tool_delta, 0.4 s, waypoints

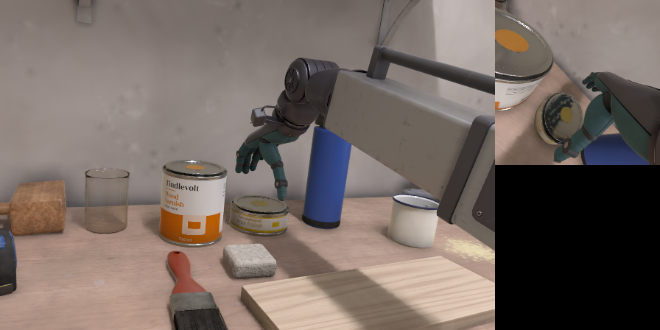R 41 191 739, 5 100 9, -50 -5 86, 93, tips 15 -26 114, 21 119 109, 4 121 113, -13 121 109, -29 116 87. Camera 272, 2 21 98, 100 -10 0

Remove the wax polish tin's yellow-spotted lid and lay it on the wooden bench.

R500500503500500500500t501500500i500500500m500501500r500500500l500500500
